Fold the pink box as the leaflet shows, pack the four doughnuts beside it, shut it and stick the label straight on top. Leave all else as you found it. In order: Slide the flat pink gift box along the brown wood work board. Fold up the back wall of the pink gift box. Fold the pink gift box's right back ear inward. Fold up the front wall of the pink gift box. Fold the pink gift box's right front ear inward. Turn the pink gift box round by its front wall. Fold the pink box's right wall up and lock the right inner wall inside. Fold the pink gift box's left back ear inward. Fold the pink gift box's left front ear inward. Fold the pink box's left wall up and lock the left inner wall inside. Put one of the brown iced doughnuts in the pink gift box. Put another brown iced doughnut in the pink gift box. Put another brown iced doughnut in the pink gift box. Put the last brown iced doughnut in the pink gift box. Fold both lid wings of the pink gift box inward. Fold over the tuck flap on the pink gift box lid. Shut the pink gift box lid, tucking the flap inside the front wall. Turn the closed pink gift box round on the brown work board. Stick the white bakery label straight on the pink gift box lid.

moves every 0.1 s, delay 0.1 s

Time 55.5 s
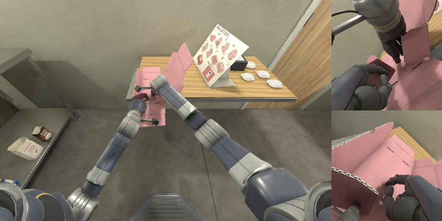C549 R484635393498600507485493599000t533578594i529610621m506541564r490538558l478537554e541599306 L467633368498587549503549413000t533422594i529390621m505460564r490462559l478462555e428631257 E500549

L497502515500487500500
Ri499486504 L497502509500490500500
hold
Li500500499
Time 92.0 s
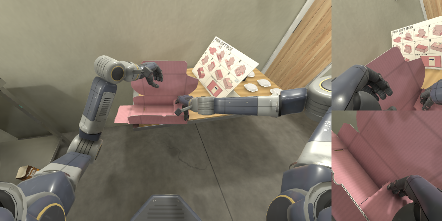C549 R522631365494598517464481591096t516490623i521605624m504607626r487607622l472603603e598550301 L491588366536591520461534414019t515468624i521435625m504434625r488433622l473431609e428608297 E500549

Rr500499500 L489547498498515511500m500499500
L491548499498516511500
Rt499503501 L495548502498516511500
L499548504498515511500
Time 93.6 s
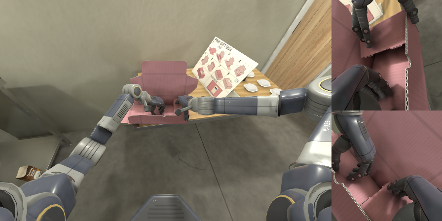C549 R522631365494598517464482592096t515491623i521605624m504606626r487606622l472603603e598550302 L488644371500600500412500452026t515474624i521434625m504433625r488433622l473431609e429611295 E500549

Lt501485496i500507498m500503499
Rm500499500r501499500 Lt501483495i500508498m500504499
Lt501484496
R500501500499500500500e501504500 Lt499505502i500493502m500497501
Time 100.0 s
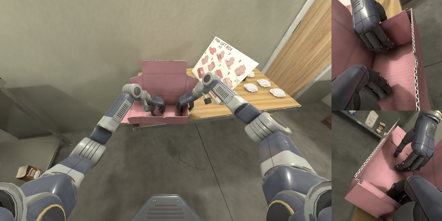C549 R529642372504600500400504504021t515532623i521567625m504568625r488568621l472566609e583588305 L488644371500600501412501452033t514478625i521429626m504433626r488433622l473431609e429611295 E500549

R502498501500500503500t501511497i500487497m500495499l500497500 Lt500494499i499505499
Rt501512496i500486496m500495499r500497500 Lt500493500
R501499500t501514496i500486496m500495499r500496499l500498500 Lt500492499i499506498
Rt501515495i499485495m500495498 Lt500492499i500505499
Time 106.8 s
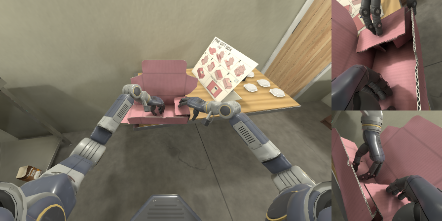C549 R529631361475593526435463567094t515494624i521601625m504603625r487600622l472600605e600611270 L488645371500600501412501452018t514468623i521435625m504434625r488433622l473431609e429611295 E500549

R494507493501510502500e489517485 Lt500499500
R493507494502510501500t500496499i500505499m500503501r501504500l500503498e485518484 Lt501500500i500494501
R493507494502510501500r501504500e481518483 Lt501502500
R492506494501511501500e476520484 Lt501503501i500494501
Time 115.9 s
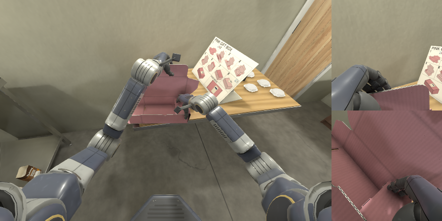C549 R523631367495598517468482593096t515490623i521606624m506610624r488609621l472604602e585615282 L506579386548575546517543412040t515481625i521426625m504425625r488426622l472423609e444607301 E500549

Rm497492502
Rr498497501
R503511501m496491502r498496501
Rm496490502
hold
Rm495490503r498496502
Rm495489503r498495502
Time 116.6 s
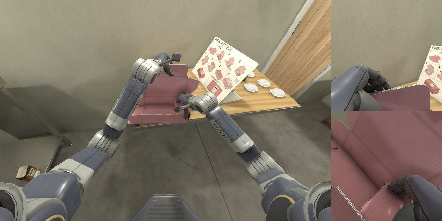C549 R523631367495598517468482593096t515490623i521606624m505609625r488608621l472604602e585615283 L506579387548575546517543411040t515481625i521426625m504425625r488426622l472423609e444607301 E500549

hold
R504512501494502499500m495488503
Rt500503500
Rm496488503r499495502
Rt500502500m496487503
hold
hold
Rm495487502r499495501
Rm495486502
hold
hold
Rm496486502
Rr500495501
hold
Rm496485502
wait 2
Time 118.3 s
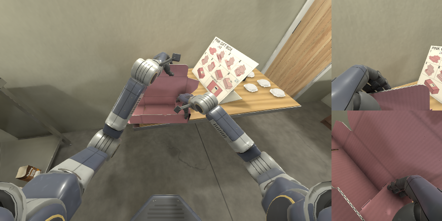C549 R523631367495598518467482593096t516489622i521606624m504608625r487607622l472604602e585615283 L506579386548575546517543411040t515481625i521426625m504425625r488426622l472423609e444607301 E500549

Rt499503500r501496502
hold
Rm496484502
Rt499503501
R505509499497502500500
R506506499501503502500r500496501
R508504499503508502500
R509502499503513501500t497504501r500500499
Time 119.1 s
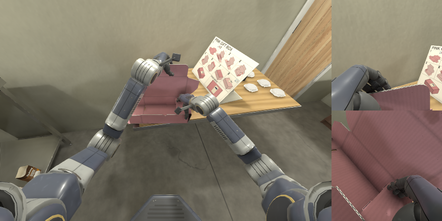C549 R524631367494598521469478592096t517488622i521606624m501604626r488604623l472604602e585617279 L506580386548575546517543411040t515481625i521426625m504425625r488426622l472423609e444607301 E500549

R509502499502516501500m499491501r500503499e493506496
R508502500501516501500m499493501r500504499
R506503500500511500500m499495501
Rm499497501
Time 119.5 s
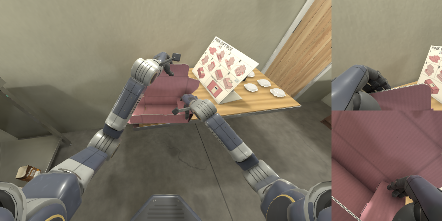C549 R526630367496596527488472595096t514489622i521606624m503599626r487606622l472604602e582620276 L506579386548575546517543411040t515481625i521426625m504425625r488426622l472423609e444607301 E500549

Rm499498500
Rm499500500
R499504500497496500500m499501500
R497504500496491499500t501502500m498502500 Ll501500501
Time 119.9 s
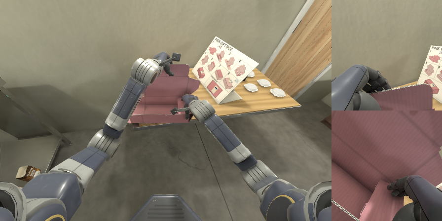C549 R527630367497596528491472596096t514490622i521606624m503600626r487607622l472604602e582620276 L506579386548575546517543411040t515481625i521426625m504425625r488426622l472423609e444607301 E500549

R495505500495488499500m500502500
R493505500494487499500m500502500
R492505500494486499500m501501500 Ll500501500
R492505499494486498500m502500501 Ll499500500
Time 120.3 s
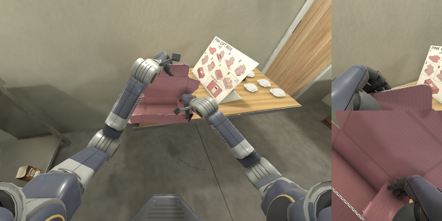C549 R525631367495597522475477594096t515490622i521606624m502605625r487607622l472604602e584618279 L506579386548575546517543411040t515481625i521426625m504425625r488426622l473423610e444607301 E500549

R493505499494489498500 Ll499500499
R494505499494492499500
R497505500495498499500m501496501
R499505501496503498500m501496501
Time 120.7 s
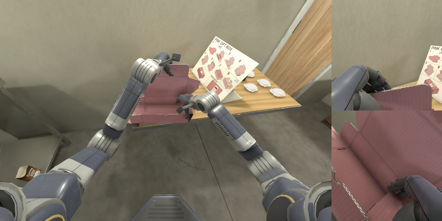C549 R523632366494599514460485590096t515490622i521606624m503609625r487607622l472604602e586614283 L506579386548575546517543411040t515481625i521426625m504425625r488426622l472423609e444607301 E500549

R500505501497503499500m501495501
Rr499499500
Rt501502501
Rm500495501
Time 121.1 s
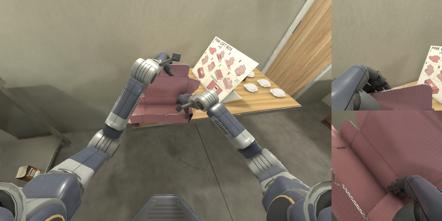C549 R523632367495599512462487592096t515489622i521606624m505608625r489607621l472604602e586613284 L506579386548575546517543411040t515481625i521426625m504425625r488426622l472423609e444607301 E500549

hold
Rm499495501r498499500
hold
Rm499494501r498499501
Rt500504501
hold
Rr498498501
hold
Rm499494501
Rt500503500
hold
Rt500503501m499493501r498497501
Rt500503501
hold
hold
Rt499504501m499494501
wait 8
Rr499497500
hold
L499496505
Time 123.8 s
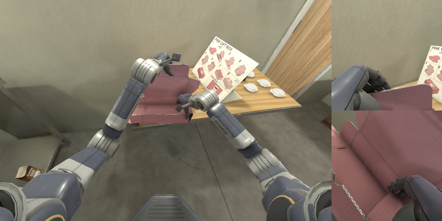C549 R523632367495599512462487591096t515489622i521606624m504606625r487607621l472604602e586613284 L506579386548575546517543411040t515481625i521426625m504425625r488426622l472423609e444607301 E500549

Rr499497501 L498487516
L497479524e500476517
L497477526
L495480512500503502500t500494500i500504500m500505500r500505500l500506500
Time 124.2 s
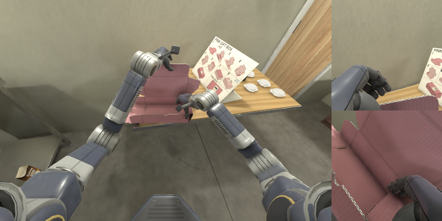C549 R523632367495599512462487591096t515489622i521606624m504606625r487607621l472604602e586613284 L505575392548575546517543411040t515481625i521426625m504425625r488426622l472423609e444602305 E500549

Rr499497502 L492488482499509506500
L489496459498513510500i500504500m500505500r500505500l500506500
L488501451498515511500t500497500i500504500m500504500r500503500
Rm499494501 L487510454497516511500t500496499i500502500m500501500
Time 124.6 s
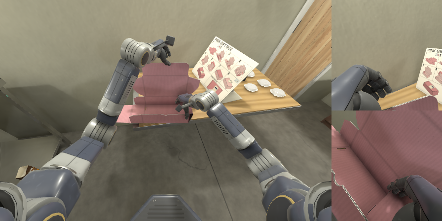C549 R523632367495599512462487591096t515489622i521606624m504606625r487607622l472604602e586613284 L502569387546580539503543410031t515475625i521429625m504430625r488431622l472429609e440598307 E500549

Rr500497501 L486523462497516511500t501483496i500508499m500504499e477513487
Rt500503500 L485534472497516511500t500497499i500501500m500501500
L485542483497516511500t501490497i500506498m500504499
L486547491497516511500t500508502i500498501m500499501
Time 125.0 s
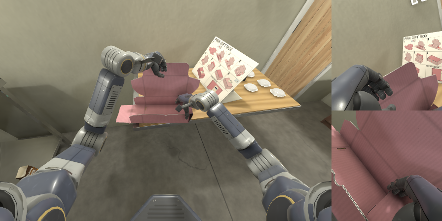C549 R523632367495599512462487591096t515489622i521606624m504606625r487607622l472604602e586613284 L496578371540588526476538411015t515465622i521435625m504434625r488432622l472430609e431604301 E500549

L486548495497516511500i500498501
Rm499495501r499496500 L488547497497515511500
L491548500498515511500
L494548502498515511500
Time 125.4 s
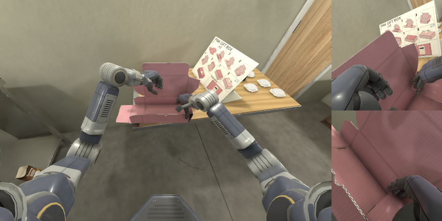C549 R523632367495599512462487591096t516490622i521606624m504606625r487607622l472604602e586613284 L490599367530594514450528418023t515472624i521434625m504433626r488432622l472430609e427611294 E500549

Rt499503501 L497548503497515511500
Rr500497501 L501547505497516511500e499497502
Rm499496501 L505547507498516511500
L506547509498515511500
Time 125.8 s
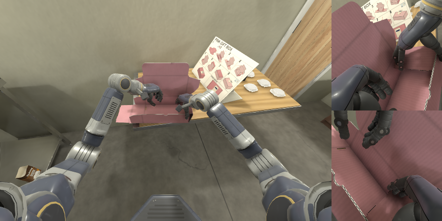C549 R523632367495599512462487592096t515489622i521606624m504605625r487606621l472604602e586613284 L488620369516599505428515432024t515472624i521434625m504433626r488432622l472430609e426612292 E500549

L507547509498515511500
L505542507499512509500
L503535503500506505500
Rr500498502 L501524500
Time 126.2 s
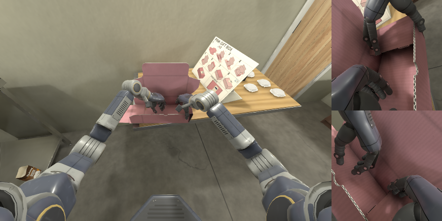C549 R523632367495599512462487592096t515489622i521606624m504606625r488606621l472604602e586613284 L490641372501600500414501449024t515472624i521434625m504433626r488432622l472430609e430610296 E500549

Rm498497501 L500511499
Lt499500500
Li500499500
hold
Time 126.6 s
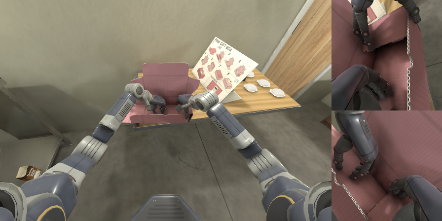C549 R523632367495599512462487592096t515490623i521606624m504606626r488607622l472604602e586613285 L490644373500600501414500450025t515473624i521434625m504433625r488432622l472430609e431610297 E500549

Rr500497500
Rm499497500
hold
Li500498501
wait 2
Lt499499501
Rr499496501 Lm500499500
Li500497501
Rt500503500 Lt498500500
Rm500497501
Rt500503501 Li500497500m500501500
hold
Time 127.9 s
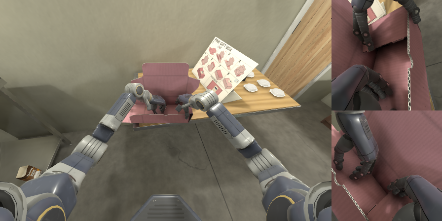C549 R523632367495599512462487592096t515490622i521606624m504606625r487607621l472604602e586613285 L490644373500600501414500450025t515473624i521434625m504433625r488432622l472430609e431610297 E500549

Rt500503501 Li500496500
hold
hold
hold
Rm500498501
Li500499501
Rr500496502
hold
hold
hold
Rr499496501
hold
Lt498500500
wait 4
Rr499496500
hold
Rm499499500 Lt497499501
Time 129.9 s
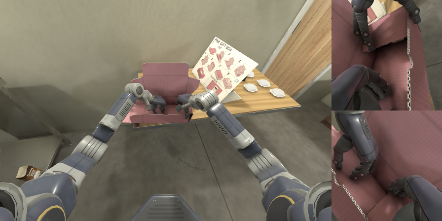C549 R523632367495599512462487592096t515490623i521606624m504606626r488606621l472604602e586613285 L490644373500600501414500450025t515474624i521433625m504433625r488432622l472430609e431610297 E500549

hold
Li500499500
Lt497500500
Rr499497502
hold
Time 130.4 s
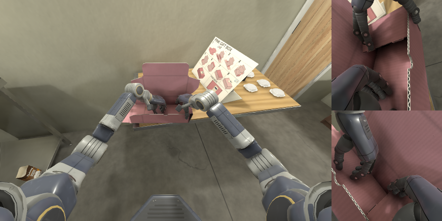C549 R523632367495599512462487592096t515490623i521606624m504606625r487607621l472604602e586613285 L490644373499600500414500450025t515473625i521432625m504433625r488432622l472430609e431610297 E500549

Li500501500
Rm500499500
hold
Lt498500499
hold
Li501501500
Rr499497501
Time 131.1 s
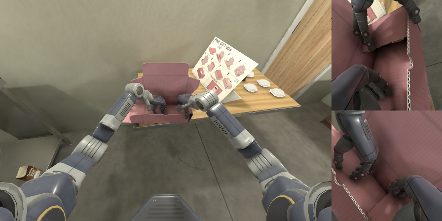C549 R523632367496599512462487592096t515490623i521606624m504606625r488607622l472604602e586613285 L490644373500600501414500450026t515474624i521433625m504434625r488432622l472430609e431610297 E500549

Lt498499500m500499500
Lt500497500i500501500m500501500
Lt500492498i500504499m500502499
Lt501486497i499507498m500504499
R501504497497497499500t500505501i500497501m501496500r499494501l500498501
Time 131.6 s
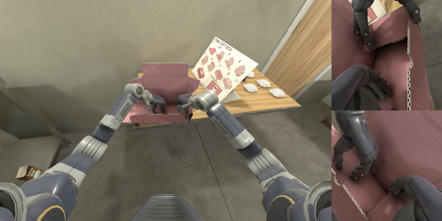C549 R523632367496599512462487592096t516490623i521606624m504606625r488607622l472604602e586613285 L490644373500600501414501449023t515472623i521433625m504435625r488432622l472430609e431610297 E500549

R503503492497491499500r499493500e509496499
R506503488497486499500t499506502i500495501m500492500r499491501l500497502e513495495 Lt499510503i500498502m500496501
R508503487498483500500t498503502m500492501r500489501 Li500496502m500494502
R507503489498484500500t499502501i500497500m499498500r500491501 Lt499511503m500494502
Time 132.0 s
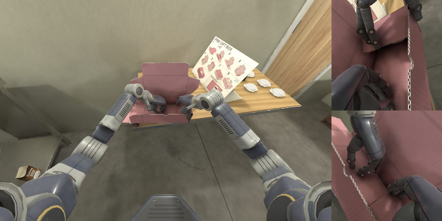C549 R525632364495599510448488585092t515496624i521601625m505603625r487605621l472602604e589612283 L491645373501600501414502450014t516465623i521436624m504436625r488432622l472430609e431611296 E500549

R506504492498487500500t499500500i500497500m499494500l500498501 Lt499510502i500496502m500497501
R504504496498491499500t500500499r501493501l500498501 Lt499511502
R502503498498495499500m500493500 Lt499512502i500496501
Rm500493501r501493501 Lt499511502
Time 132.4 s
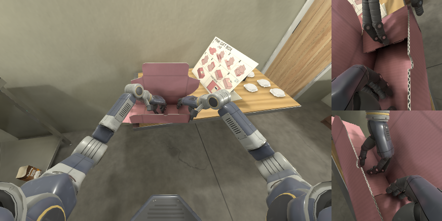C549 R527632361493599510435488575088t515496624i521598625m504601624r487601621l472599605e592611281 L490644373501600501414502450021t515469624i521435626m504432626r488432622l472430609e431611296 E500549

R500504499t500499500m500493501r501493501 Li501495501
R500500500500500500500 L500500500500500500500t499510502
Rm500494501 Lt499510502i500495501
Rm500495501 Li500497500m500501500
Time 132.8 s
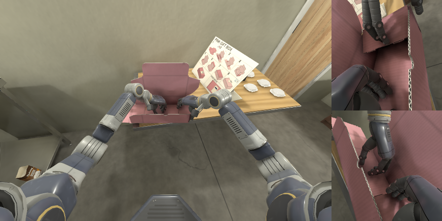C549 R527631361492599510434487574087t515495624i521597625m504597625r488597622l472599605e593611280 L491644373501600501413501450029t515476625i522431626m504432626r488432622l472430609e431610296 E500549

Rr499497500 Lt499505500i500502499
Rr499498500 Lt499504500i500503499
R501503498499500499500m500497500r499499500 L498503498t500503500
R502506496498497499500r499500500 L497508497t500501500
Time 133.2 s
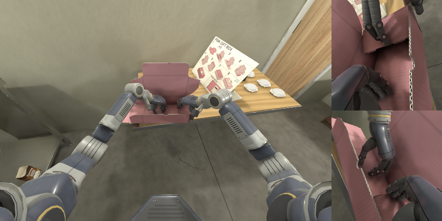C549 R527631361492599510434488574087t515495624i521597625m504597626r488595622l472599605e593611280 L491644373501600501413501450030t515478625i521432625m504433626r488432622l472430609e431610296 E500549

R504508495497493499500t500501500i500499500m500498500r499499500l500498501 L495512496499499501500t500501500
R505508496497490499500t500510501i500495501m500496500r500498500 L496513496t499500500
R505507498498489499500t501522501i500489501m500492500r501498501 Lt500502500
R504506499498489499500t501533499i500483501m500488500r501497501 Lt500502501
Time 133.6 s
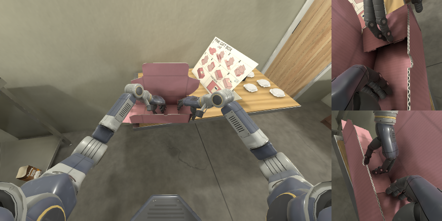C549 R528632361492599509426488566081t515501625i521594626m504600625r487599621l472597606e594610281 L490644373500600501414501449027t514475624i521433625m504433626r488432622l472430609e431611296 E500549

R504506501498489500500t501523499i500488500r501491501l500495502 Lt500501501i500501500m500501500
R503505507499491499500t500520497i500489500m500487500r500491500l500494502
R502505514499494499500t497513498i500493500m500490500l500495502 L498512498
R501506517499500499500t493506499i500497500m500492500 Lt501501501
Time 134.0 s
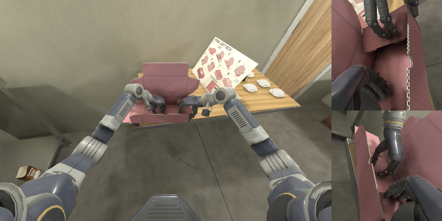C548 R529632362490599507417487554057t524517625i521584626m504594625r488593621l472592608e594609283 L490644374500600501414501449026t514473624i521432625m504433626r488432622l472430609e431611297 E500549

R500508517499505499500t491496499i500502499r500495500l500499501
R500509517499507498500t491491499i500505499l500498501 Li500502500
R500511517497506496500t492497499i500502499m499495501r499494501l500496501 Lt502505501
R502513516496504494500t491502500m499500501r499492501l500495500 Lt503506501
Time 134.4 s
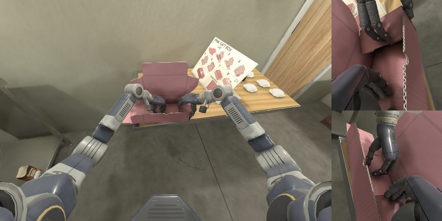C548 R528632367490599507420487559068t524505624i521586626m505589624r489590621l472589609e593607286 L490644374500600502414501449023t513470624i521432626m504433626r488432622l472430609e431611297 E500549

R503514515496501494500t492519500i500492500m499497501l500495500 Li500503500
R503517513495499494500t493536496i500485499m499492500 Lt503507502
R503519513494497494500t496553489i499477497m499487499r498493501 Lt503507502
R503521512493494493500t496554487i499482496
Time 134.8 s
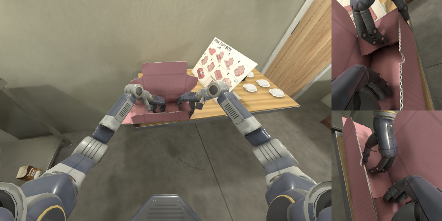C548 R528633371495600506419493559063t525503624i521575625m505589625r490589620l473584609e591604292 L490644374501600502414502449023t514471624i521434626m504434626r488432622l472430609e431611297 E500549

R502524512493491492500t496554485i499483496m500485498r498490501l500498500e491485519 Lt504507502
R502526512492490491500t495552485m500485499r499489501l500497500 L499512501498500500500
R503528512492490490500t493550485 Lt504508502
R504530513492488489500 Lt504508501i500499500
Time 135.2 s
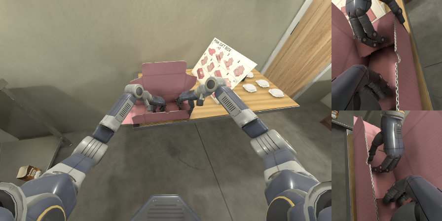C548 R527634373500600502412499547051t532511623i521571624m505583623r488588621l473581609e589599298 L490645375500600502414501450023t514472625i521435626m504434626r488432622l472430609e431611299 E500549

R505532515492487489500 Lt504508501
R507532516493486488500 Lt504508501
R507532513494485488500t486544485i500482496m500486499r500492500l500498500 Li500499500
R509531510494486490500i500481496m500486499r500487500l500493500
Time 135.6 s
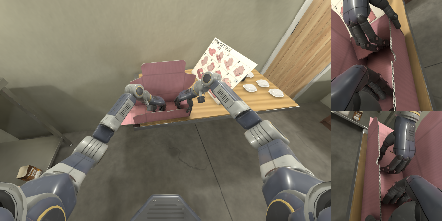C548 R528636375509600501404508528030t535529620i520568623m505579623r487583622l473581609e584594305 L490645375500600502414501450024t516472624i521434626m504434626r488432622l472430609e431611299 E500549

R501514506496487495500t490518493i500490497r500494499l500493500 Lt502508501
R499505502499488497500t489503501i500498500m500499501r500494499 Lt502505501i500498500
R500506502500489498500t489504501i500493499m500495500r500496499l500491500
R502506502500492501500t488500503i501495500m500496501 L498512496t501504501m500499500
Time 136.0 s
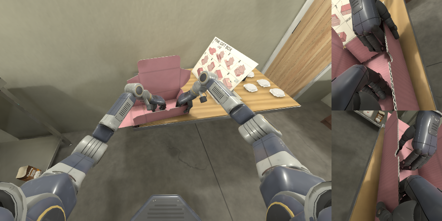C548 R530642374515599499401515509000t530550615i520558622m505567623r487572621l473573609e579591306 L490644374500600501414500449027t516475624i521434625m504434625r488432622l472430609e431610297 E500549

R504506502499496503500t488497504i501496501m500498501l500492500
R506506502499498504500t487493505i501499501 Lt502505501
R507505502499498504500t486490506i501500501m499501501r500500501l500496500
R508505502498498504500t486490505i501501501r500501501l500498500 Lt501505502
